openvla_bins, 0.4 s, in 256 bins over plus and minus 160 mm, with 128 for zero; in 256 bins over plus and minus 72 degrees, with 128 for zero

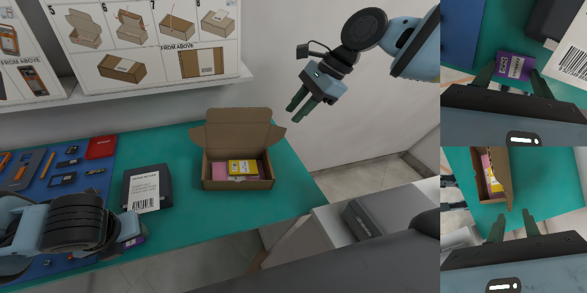R 202 -92 489, -39 64 67, -10 -75 65, 35. L -228 231 445, -4 55 83, 92 -30 24, 69. Base. Head -13 49. Camera 503, 0 -66 -75

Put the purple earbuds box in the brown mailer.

128 128 128 128 128 128 81 130 116 111 126 129 129 146 128 128 128 128 128
